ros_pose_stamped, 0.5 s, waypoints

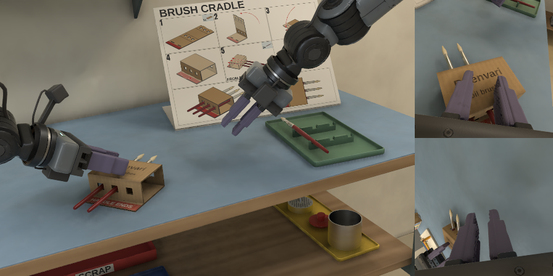R 345 -202 69, 53 44 -72, -54 -48 -69, 17. L 388 44 62, -12 -86 -49, -99 14 0, 30. Base. Camera -332 447 413, 71 -61 -37, -67 -74 -8
right_pose: {position: {x: 0.3448, y: -0.2022, z: 0.0692}, orientation: {x: -0.845, y: 0.383, z: -0.161, w: 0.336}}
right_gripper: {position: 0.0168}
left_pose: {position: {x: 0.3877, y: 0.0439, z: 0.0624}, orientation: {x: 0.566, y: -0.652, z: 0.332, w: 0.379}}
left_gripper: {position: 0.0300}
base: {forward: 0.0000, left: 0.0000, turn_left: 0.000}

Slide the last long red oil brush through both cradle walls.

right_pose: {position: {x: 0.3270, y: -0.3903, z: 0.0645}, orientation: {x: -0.913, y: 0.229, z: -0.082, w: 0.327}}
left_pose: {position: {x: 0.3865, y: 0.0447, z: 0.0599}, orientation: {x: 0.568, y: -0.653, z: 0.329, w: 0.377}}
base: {forward: -0.0001, left: 0.0000, turn_left: 0.000}
